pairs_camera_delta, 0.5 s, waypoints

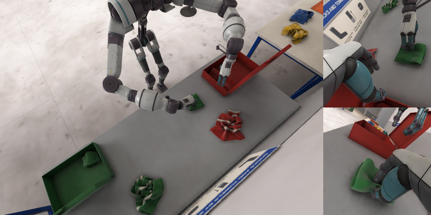R 233 -29 1257, 34 27 90, 83 -54 -15, 8, tips 22 43 153, 30 71 154, 6 72 155. L 435 -209 1140, 7 42 90, 24 -89 39, 55, tips 21 -20 153, 30 -95 154, 6 -96 155. Base. Camera 1988, -7 -42 -90

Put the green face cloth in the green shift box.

R: position x=+1 y=-5 z=-7 rotation rx=+0.0 ry=-0.1 rz=+0.1 grip=-8 thumb thumb_x=+4 thumb_y=+29 thumb_z=-12 index index_x=-1 index_y=-18 index_z=-7 middle middle_x=+1 middle_y=-12 middle_z=-5 | L: position x=+1 y=+0 z=+0 thumb thumb_x=+0 thumb_y=+0 thumb_z=+0 middle middle_x=+0 middle_y=+0 middle_z=+0 | base forward=+0 left=+0 turn_left=+0.0
